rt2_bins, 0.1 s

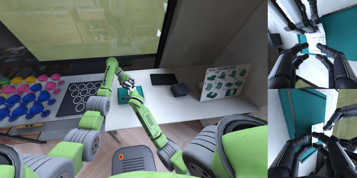R 538 -53 860, 71 1 -71, 71 1 71, 0, tips 18 -6 146, 18 5 146, -18 5 146, -18 -6 146. L 607 -41 881, -14 -48 -87, 14 86 -49, 20, tips 18 18 146, 18 -18 147, -18 -18 147, -18 18 147. Base. Head -7 52. Camera 109 -9 1481, 61 -7 -79, -12 -99 0

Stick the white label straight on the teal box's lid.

0 128 128 128 128 128 128 255 128 128 128 128 128 128 128 128 128 128 128 128 127 123 123 128 128 128 214 128 128 128 128 128 128 128 128 128 128 128 128 128 128 128 128 128
